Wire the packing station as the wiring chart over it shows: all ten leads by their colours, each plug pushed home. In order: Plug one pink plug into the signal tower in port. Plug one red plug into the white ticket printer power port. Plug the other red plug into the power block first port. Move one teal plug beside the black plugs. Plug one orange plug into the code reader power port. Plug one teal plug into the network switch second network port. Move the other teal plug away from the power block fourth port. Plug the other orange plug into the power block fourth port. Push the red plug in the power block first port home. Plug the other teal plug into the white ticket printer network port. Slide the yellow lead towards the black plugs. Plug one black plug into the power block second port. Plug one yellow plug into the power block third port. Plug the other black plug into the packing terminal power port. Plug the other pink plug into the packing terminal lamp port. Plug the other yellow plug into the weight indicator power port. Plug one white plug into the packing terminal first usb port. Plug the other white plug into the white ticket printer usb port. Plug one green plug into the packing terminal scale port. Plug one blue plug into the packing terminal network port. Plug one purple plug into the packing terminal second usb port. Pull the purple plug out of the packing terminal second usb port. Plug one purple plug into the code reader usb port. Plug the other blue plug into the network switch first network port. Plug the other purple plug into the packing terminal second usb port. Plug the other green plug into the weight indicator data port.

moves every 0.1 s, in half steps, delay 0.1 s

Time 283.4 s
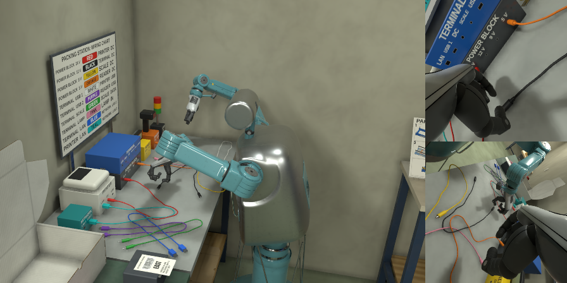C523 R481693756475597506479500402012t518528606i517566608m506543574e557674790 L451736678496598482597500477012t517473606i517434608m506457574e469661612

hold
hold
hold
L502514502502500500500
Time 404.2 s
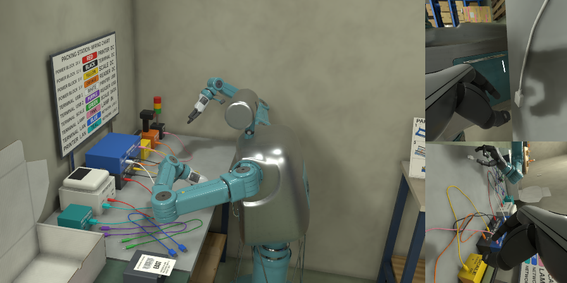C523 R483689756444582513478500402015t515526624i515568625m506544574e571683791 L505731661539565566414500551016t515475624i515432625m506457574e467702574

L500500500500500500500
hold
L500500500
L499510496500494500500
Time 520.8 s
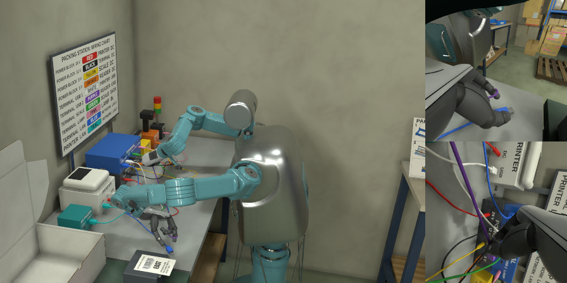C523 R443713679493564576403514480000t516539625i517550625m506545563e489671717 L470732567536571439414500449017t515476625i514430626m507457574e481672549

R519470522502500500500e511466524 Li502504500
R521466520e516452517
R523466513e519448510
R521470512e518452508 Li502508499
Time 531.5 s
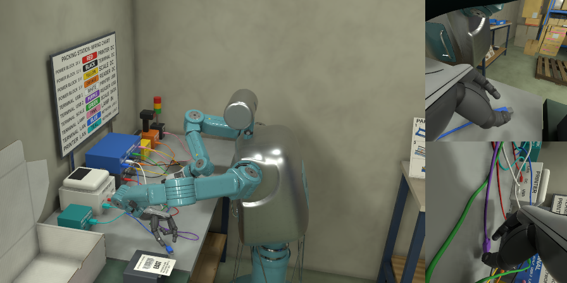C523 R462738678466564569410499456016t515524624i515569625m507543574e488678722 L470732567536571439414500449017t515476625i515431625m507457574e481672549

R500506500e498508502
hold
hold
Rt501500500
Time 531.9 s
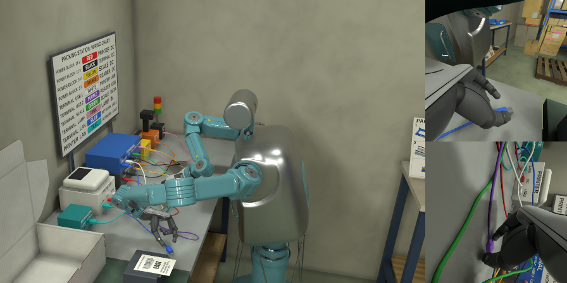C523 R462739678466564569410499456016t514525624i515569625m507543574e487681722 L470732567536571439414500449017t515476625i515431625m507457574e481672549

hold
Rt501505500i500496500
Ri500495500
R498502500t501505500i500495500
Rt500505500i500495500
R500502500t501504500i501495500
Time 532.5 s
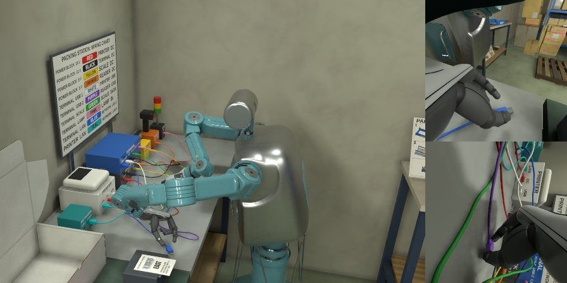C523 R462739678466564569410499456010t514529624i515564625m507543574e487681722 L470732567536571439414500449017t515476625i515431625m507457574e481672549

Rt501504500i501494500
Rt501505500i501493500
Rt501503500i501493500
Rt501504499i501494498m500500499
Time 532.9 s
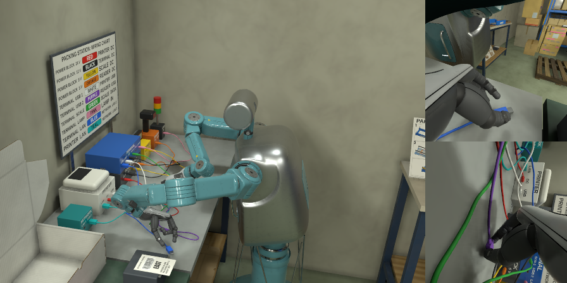C523 R462739678466564569410499456005t515532625i515562626m507543574e487681722 L470732567536571439414500449017t515476625i515431625m507457574e481672549

Rt501509497i502489496m500500497
Rt502514495i503485494
Rm500500497
Rt502514496i503485495m500500497
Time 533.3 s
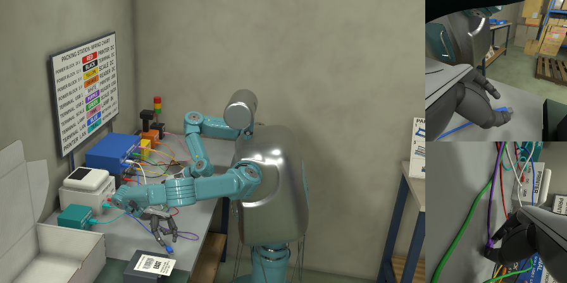C523 R462739678466564569410499456004t515533624i516560626m507543572e487681722 L470732567536571439414500449017t515476625i515431625m507457574e481672549

Rm500500497
Rm500500497
hold
Rm500500497
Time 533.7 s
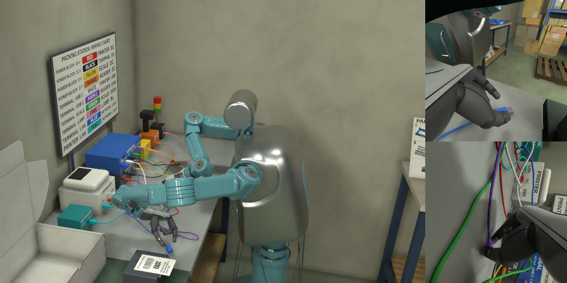C523 R462739678466564569410499456003t515534624i516560626m507544568e487681722 L470732567536571439414500449017t515476625i515431625m507457574e481672549

hold
R500502500m500500497
R500496500
R502484500m500501498
R500464500t501512496i501486495m500501498
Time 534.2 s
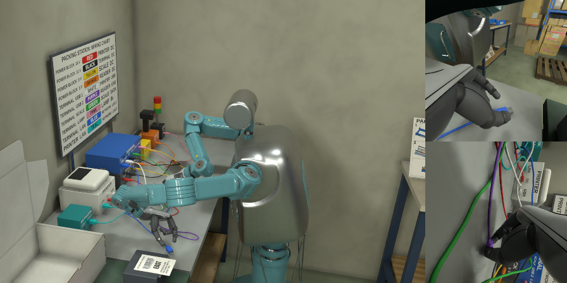C523 R462739678466564569410499456003t515533624i517560626m507544565e487680722 L470732567536571439414500449017t515476625i515431625m507457574e481672549

R500460500t501508498i500491497e506462501
R500476500t501506499i500492498
Rt501507498m500500501
Ri501493498
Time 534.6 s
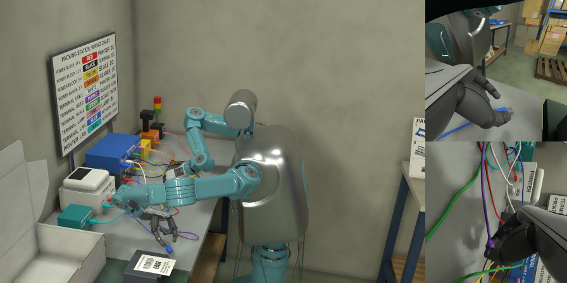C523 R462733678466564569410499456005t515532625i515560626m507545563e488675722 L470732567536571439414500449017t515476625i515431625m507457574e481672549

Rm500500502
hold
L502514500
L502532500500504500500
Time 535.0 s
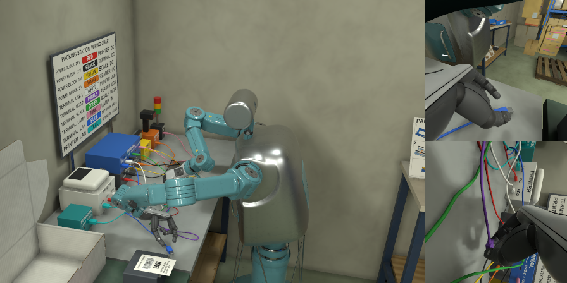C523 R462733678466564569410499456005t515533624i515560626m507544565e488675722 L470732567536571439414500449017t515476625i515431625m507457574e481672549

L502536500
L500528500
L500518500
L500510500
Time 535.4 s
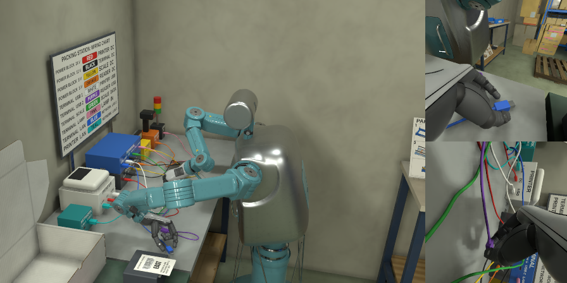C523 R462733678466564569410499456005t515533624i515560626m507545565e488675722 L470738566535571438413500451017t515476625i515431625m507457574e480675550

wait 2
Lt499498500
Lt499494500i500504500
hold
Lt499494500i500504500
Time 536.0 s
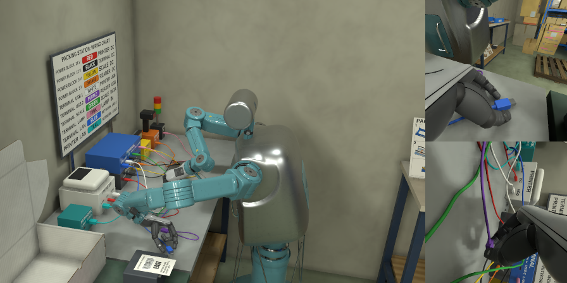C523 R462733678466564569410499456005t515533624i515560626m507545565e488675722 L470739567535571438413500451015t516474625i515432625m507457574e480675550

Lt499495500i500505500
Lt499495500
Lt498494500i500505500
Lt498494500i500505500
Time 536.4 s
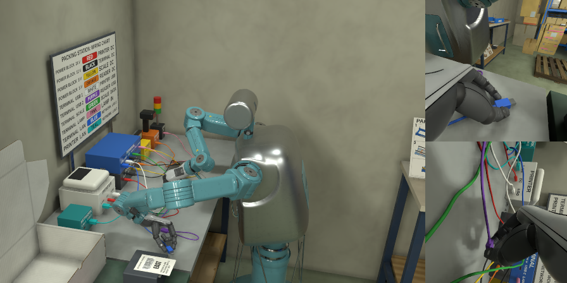C523 R462733678466564569410499456005t515533624i515560626m507545565e488675722 L470739567535571438413500451007t517468625i516437626m507457574e480675550

Lt499497499i500502499
Lt499493497i501507498m500500499
Lt499488495i501512496m500500497
Lt500486495i502514495
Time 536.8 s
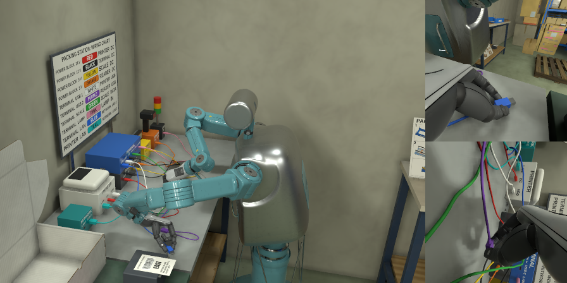C523 R462733678466564569410499456005t515533624i515560626m507545565e488675722 L470739567535571438413500451004t517466625i516438626m507456574e480675550

Lm500500497
L500498500i502513496m500500497
L500490500m500500497
L500476500t500490497i501510497m500500497
